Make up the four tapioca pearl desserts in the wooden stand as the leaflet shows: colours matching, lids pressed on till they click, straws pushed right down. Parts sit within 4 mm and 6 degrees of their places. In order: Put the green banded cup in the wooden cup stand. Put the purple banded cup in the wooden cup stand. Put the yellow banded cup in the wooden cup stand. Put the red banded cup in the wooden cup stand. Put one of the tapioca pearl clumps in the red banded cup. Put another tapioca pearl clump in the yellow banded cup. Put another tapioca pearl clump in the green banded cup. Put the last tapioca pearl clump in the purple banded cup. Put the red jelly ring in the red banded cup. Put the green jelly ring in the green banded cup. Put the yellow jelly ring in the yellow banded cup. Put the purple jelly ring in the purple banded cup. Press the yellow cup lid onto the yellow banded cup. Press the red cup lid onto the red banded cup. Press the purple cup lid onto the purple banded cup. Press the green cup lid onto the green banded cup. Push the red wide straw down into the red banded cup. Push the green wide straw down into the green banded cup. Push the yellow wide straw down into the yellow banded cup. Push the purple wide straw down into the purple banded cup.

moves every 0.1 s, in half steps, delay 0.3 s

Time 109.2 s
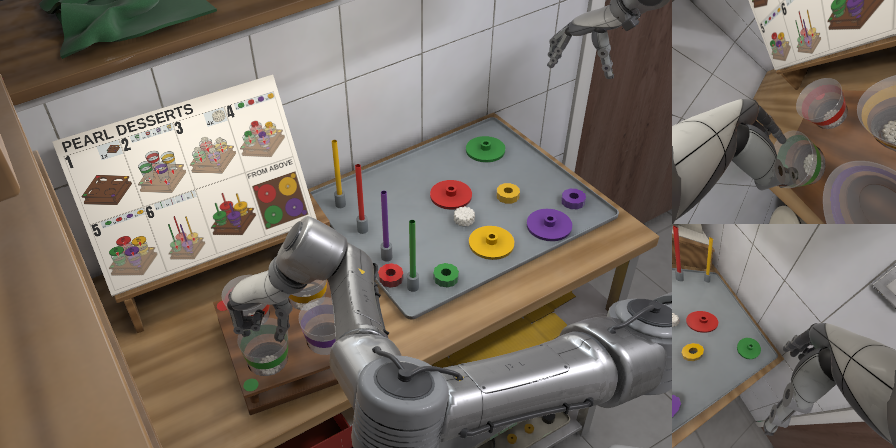C542 R616715596500600500420500560103t509490633i525612635m506613635r489613631e713697561 L450739450497599487598500480025t514478634i516421635m507453580r490457571e506680366

Lt500496500i500502500m499500500r500500499
Lt500500501i499498500m500500502r500500501
hold
Lt500501500
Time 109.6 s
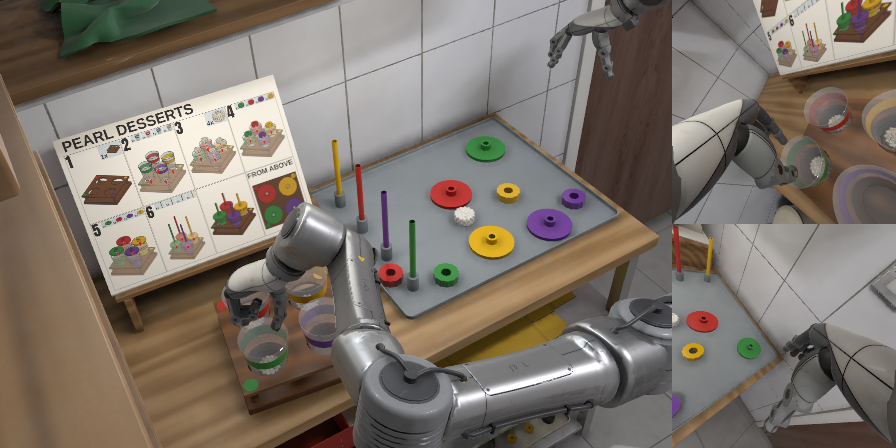C542 R616715596500600500420500560103t509490633i525612635m506613635r489613631e713697561 L450735450497599487598500480023t514477634i517423635m507453579r490457571e506679366

L504496501t500501499i500499500
L511494508500502500500t499504499i500496500
L524488525500504500500t499508500i500492501
L545478550503508500500t499507500i500493500
L563470573503514500500i500496500
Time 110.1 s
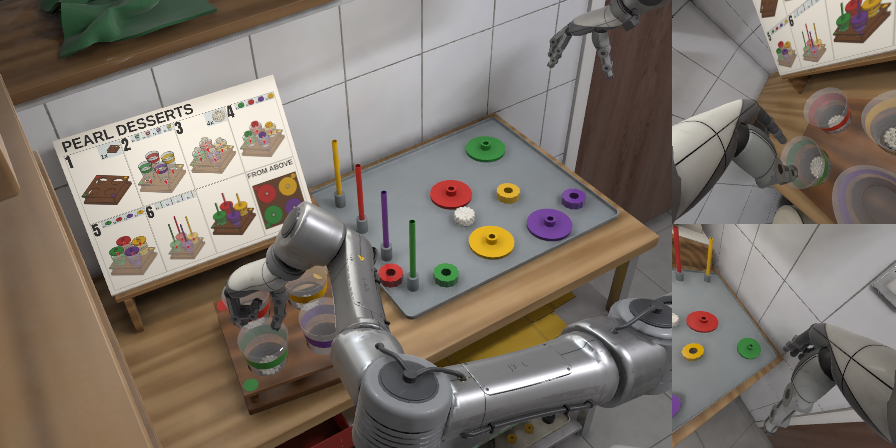C542 R616715596500600500420500560103t509490633i525612635m506613635r489613631e713697561 L452735451497599487598500479027t514479634i516419635m507453580r490457571e506679366

L571466582503514500500
L573466583503514500500t500501500
L573468583503512500500
L576472583502510497500e482488571
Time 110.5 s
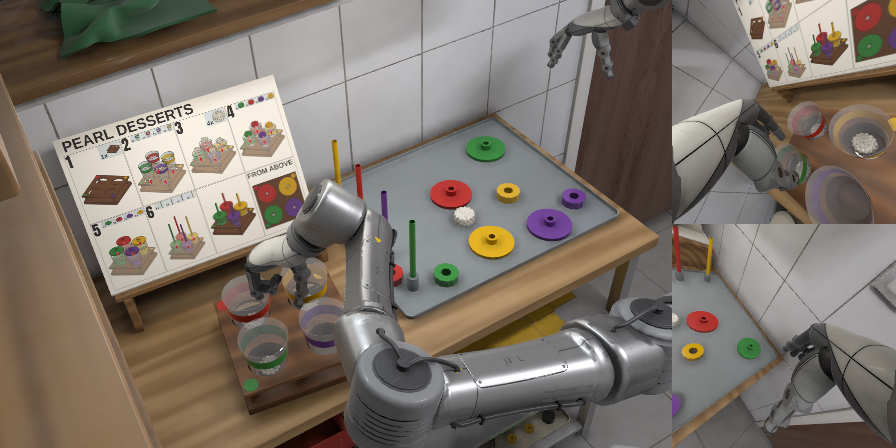C542 R616715596500600500420500560103t509490633i525612635m506613635r489613631e713697561 L463730464496599489596500471036t513485634i516413635m507453580r490457571e503678373

L577476581502510497500
L581480579504508498500
L582486578504506498500
L582488578
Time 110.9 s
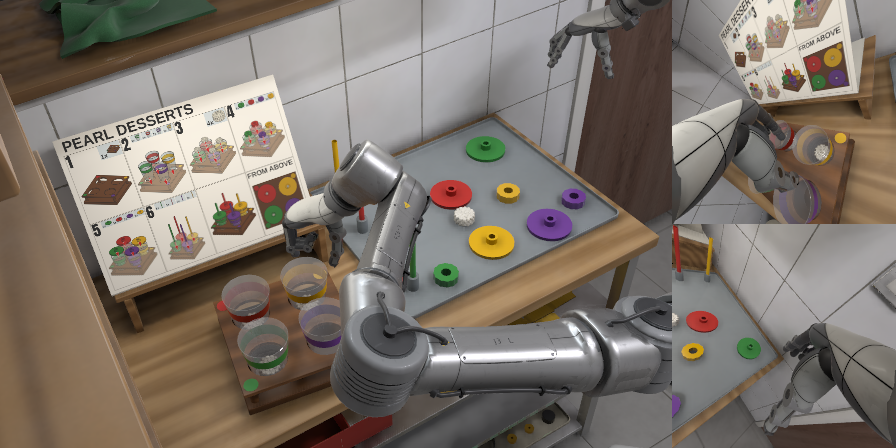C542 R616715596500600500420500560103t509490633i525612635m506613635r489613631e713697561 L478724482496600491593500464036t513486634i516413635m507453580r490457571e500676387

L584492579503504500500e497490595
L584494579504502498500
L585494577504502498500
L586496576
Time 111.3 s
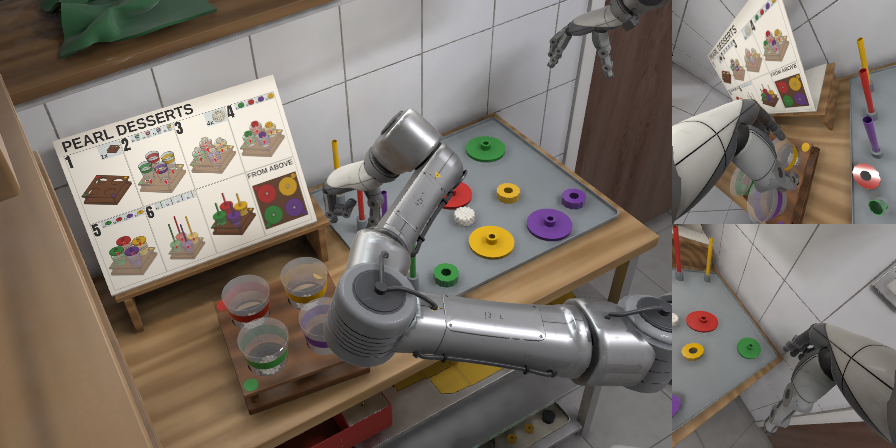C542 R616715596500600500420500560103t509490633i525612635m506613635r489613631e713697561 L498722501497600493592500460036t513486634i516413635m507453580r490457571e499675404

L584496574504500498500e520492601
L584498574
L584500574504500498500
L586502573
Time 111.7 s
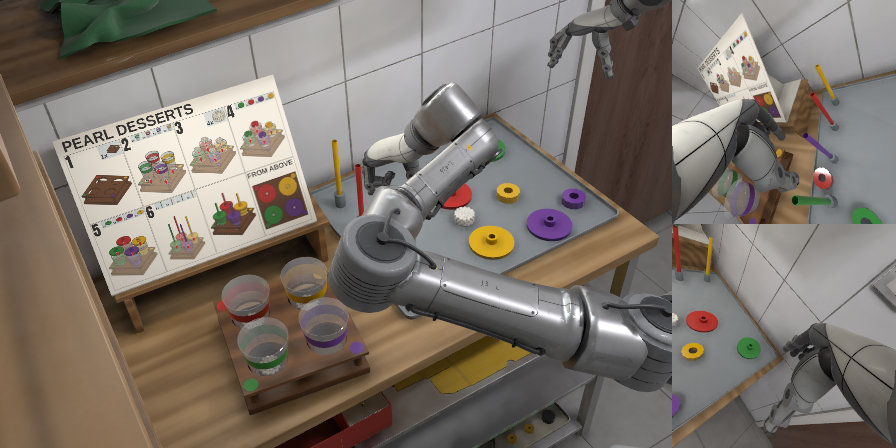C542 R616715596500600500420500560103t509490633i525612635m506613635r489613631e713697561 L514722515498600495592500460036t513486634i516413635m507453580r490457571e501673425

L581508569504498498500
L575516563e540506587
L566530556504498501500e537510574
L557542547
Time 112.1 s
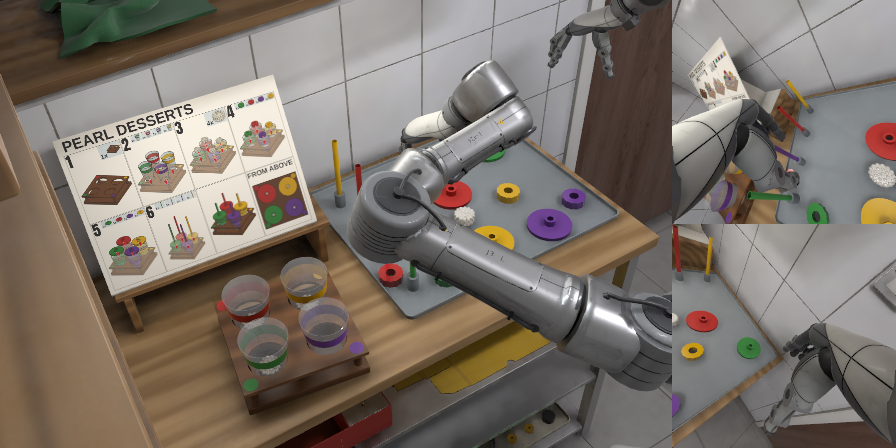C542 R616715596500600500420500560103t509490633i525612635m506613635r489613631e713697561 L532723531499600497592500461036t513486634i516413635m507453580r490457571e509673445

L548558540503500500500
L540570534504500498500
L531582525504498498500
L523594517
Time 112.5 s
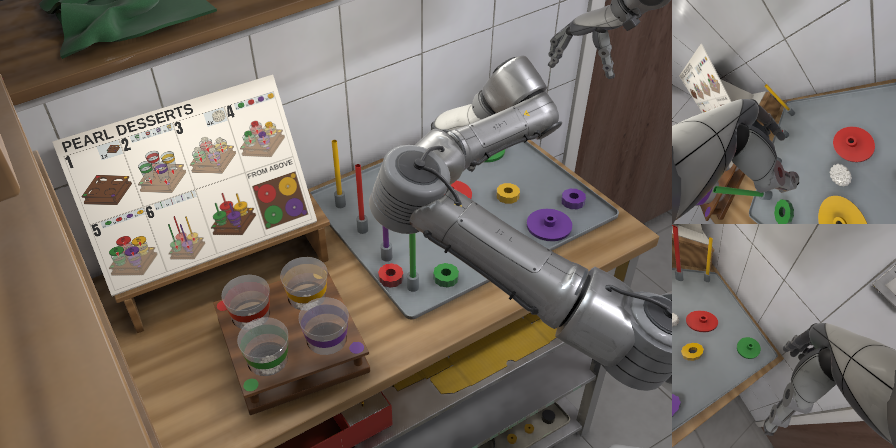C542 R616715596500600500420500560103t509490633i525612635m506613635r489613631e713697561 L544732542499600498593500462036t513486634i516413635m507453580r490457571e516677460

L515602511e507562528
L509600504503500500500e505560521
L504572498e502544511
L500538497
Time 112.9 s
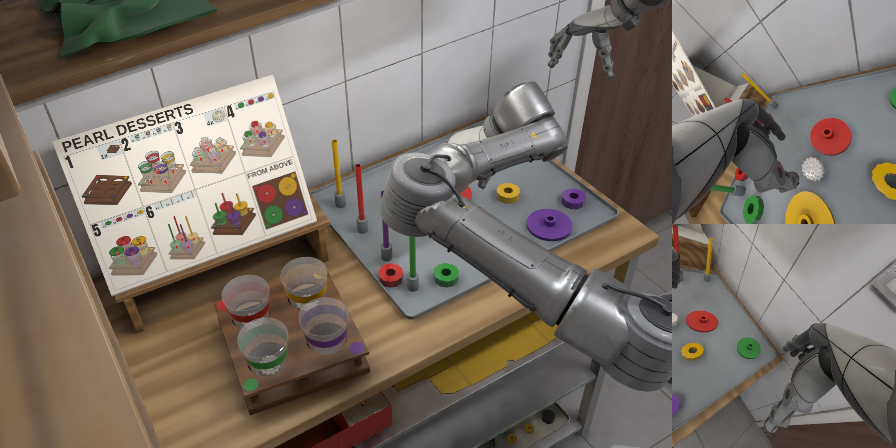C542 R616715596500600500420500560103t509490633i525612635m506613635r489613631e713697561 L550751547500600499593500463036t513486634i516413635m507453580r490457571e519689467

L500512497
L500500497
hold
hold
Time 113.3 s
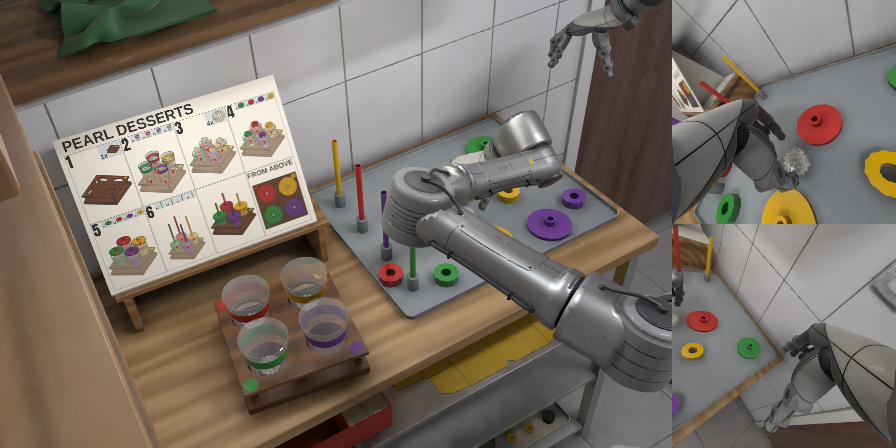C542 R616715596500600500420500560103t509490633i525612635m506613635r489613631e713697561 L550762547500600500593500463036t513486634i516413635m507453580r490457571e519695469

hold
hold
hold
L498498496
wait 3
L498516496
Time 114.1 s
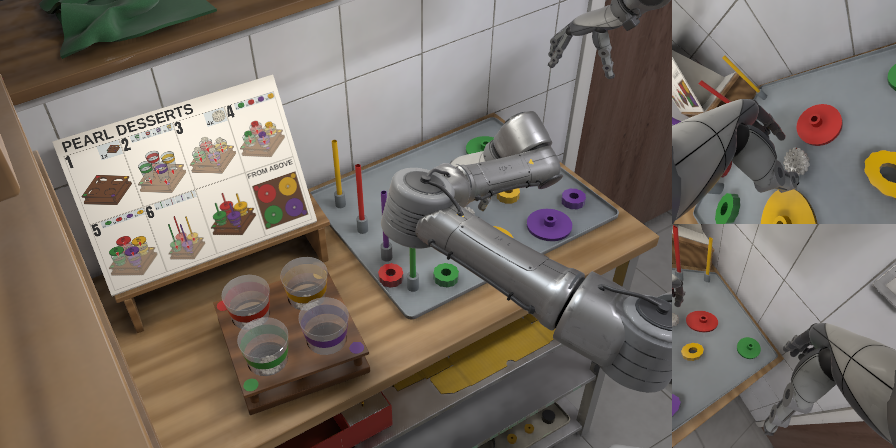C542 R616715596500600500420500560103t509490633i525612635m506613635r489613631e713697561 L550762547500600500593500463036t513486634i516413635m507453580r490457571e519695468

L497534498
L497534498
L500522497
L500510497
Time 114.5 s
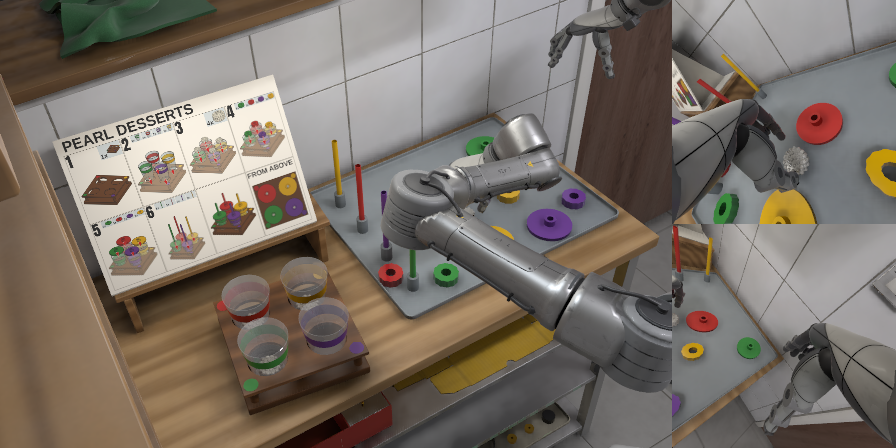C542 R616715596500600500420500560103t509490633i525612635m506613635r489613631e713697561 L550765547500600500593500463036t513486634i516413635m507453580r490457571e519697469

L500504497
hold
hold
hold
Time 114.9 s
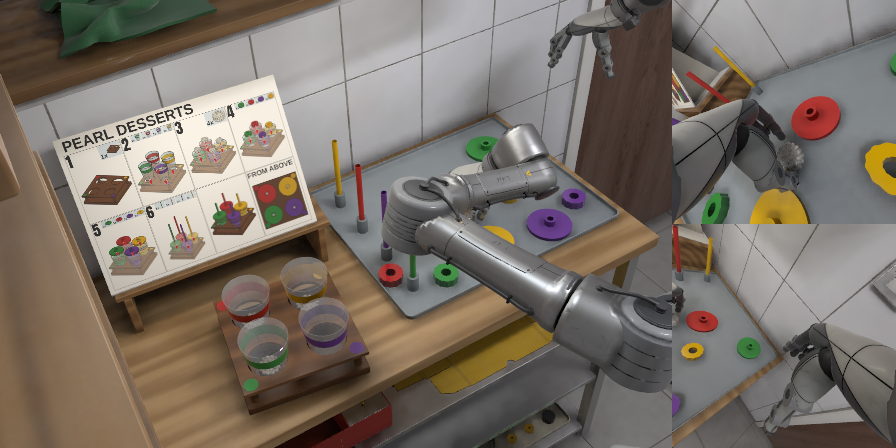C542 R616715596500600500420500560103t509490633i525612635m506613635r489613631e713697561 L550769547500600500593500463036t513486634i516413635m507453580r490457571e519699469

Lt500498500i500504500
Lt501496500i500505500
Li500505500
Li500505500
Lt500498500i500505500
Lt500497500i500505500
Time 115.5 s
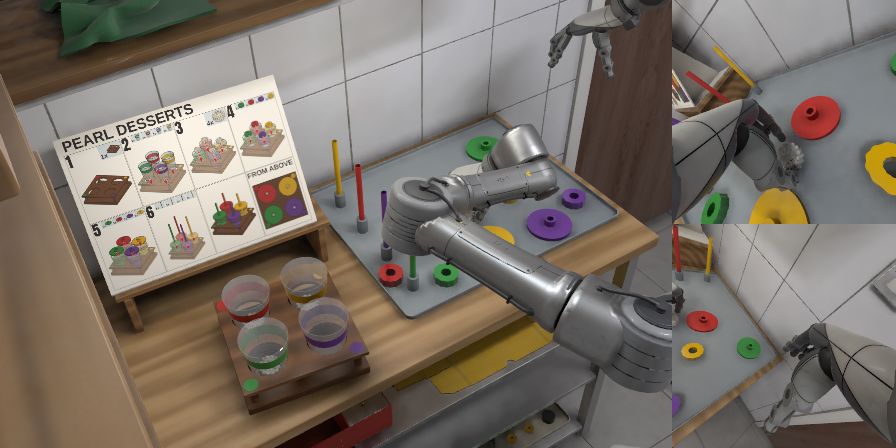C542 R616715596500600500420500560103t509490633i525612635m506613635r489613631e713697561 L550769547500600500593500463031t513483634i516418635m507453580r490457571e519699469

Lt501496500i500505500
Lt500498500i500503500m500500499
Lt500497500i501504499m500500497r500500498
Lt500495500i500506499m500500497r500500497
L500492497t500494499i500506499m500500497r500500497
L500482497t500494499m500500497r500500497
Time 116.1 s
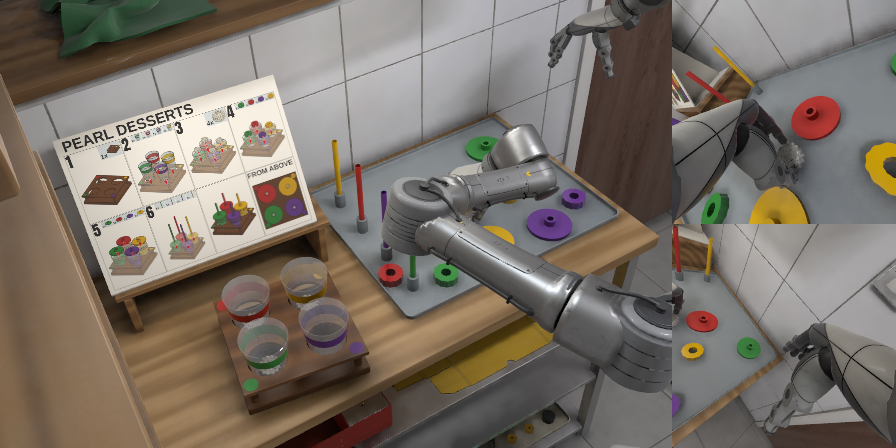C542 R616715596500600500420500560103t509490633i525612635m506613635r489613631e713697561 L550769547500600500593500463028t513481634i516422636m507453580r490457571e519699469

L498454496r500499498
L498420493t500495499m500499498r500499498e500450493
L493396490e496434482
L486388482e493436475
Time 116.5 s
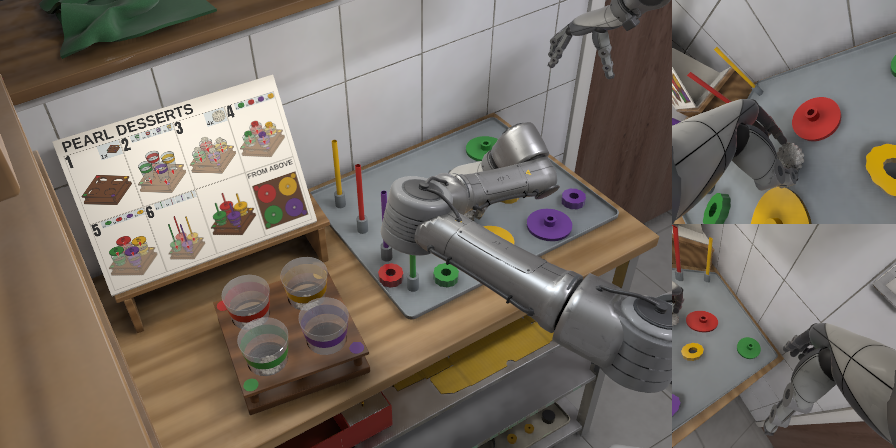C542 R616715596500600500420500560103t509490633i525612635m506613635r489613631e713697561 L549764547500600500593500463027t513481634i516423636m507453575r490456567e518697468

L478396476e490446470
L471406469e486450462
L464418461e480456453
L457432454e476466448
